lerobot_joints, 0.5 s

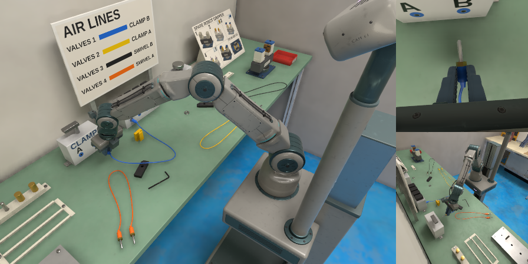R joints -27 42 5 78 -20 44 42, 662 300 61, 35 0 -94, 1 -100 0, 13. Torso joints 455. Base. Camera -60 691 810, 43 -61 -66, -82 -58 0
{"j1.pos": -26.5, "j2.pos": 41.8, "j3.pos": 5.2, "j4.pos": 78.3, "j5.pos": -19.8, "j6.pos": 43.5, "j7.pos": 41.8, "grip.pos": 12, "t1.pos": 454.7, "forward.pos": 0.0, "left.pos": 0.0, "turn_left.pos": 0.0}

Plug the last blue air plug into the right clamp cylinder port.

{"j1.pos": -26.5, "j2.pos": 43.3, "j3.pos": 4.8, "j4.pos": 77.1, "j5.pos": -20.1, "j6.pos": 42.9, "j7.pos": 41.9, "grip.pos": 0, "t1.pos": 454.7, "forward.pos": 0.1, "left.pos": 0.0, "turn_left.pos": 0.0}
